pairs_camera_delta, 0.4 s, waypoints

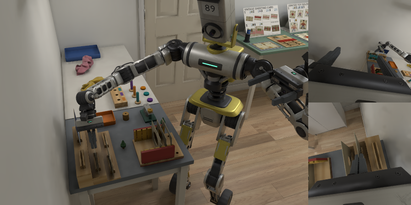R -259 186 1114, 16 99 5, -95 17 -25, 1. L 342 -35 812, -93 35 -11, -30 -53 79, 110. Base. Camera 919, 0 -83 -55

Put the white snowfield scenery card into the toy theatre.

R: position x=+12 y=-85 z=-49 rotation rx=-0.1 ry=+0.0 rz=+0.3 grip=-1 | L: position x=+0 y=+0 z=+0
